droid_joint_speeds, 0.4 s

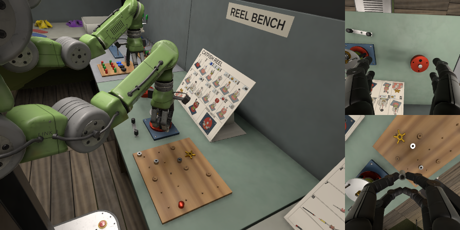R joints -31 -18 73 55 124 143 -73, 429 8 133, 0 -1 -100, -67 -74 1, 10, tips 18 -13 146, 18 13 146, -18 6 143, -18 -6 143. L joints 26 -18 81 55 106 163 -9, 444 373 199, 0 0 -100, -1 100 0, 126, tips 18 74 147, 18 -74 147, -18 -74 147, -18 74 147. Torso joints 776. Base. Camera 191 -527 588, 38 73 -57, 90 -42 6

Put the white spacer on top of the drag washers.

[-0.37, 0.73, -0.15, -0.49, -0.15, 0.19, 0.23, 1.00, 0.000, 0.000, 0.000, 0.000, 0.000, 0.000, 0.000, 0.000, 0.000, 0.000, 0.000, 0.000, 0.00, 0.00, 0.00, 0.00, 0.00, 0.00, 0.00, 0.00, 0.000, 0.000, 0.000, 0.000, 0.000, 0.000, 0.000, 0.000, 0.000, 0.000, 0.000, 0.000, 0.000, 0.000, 0.000, 0.000]
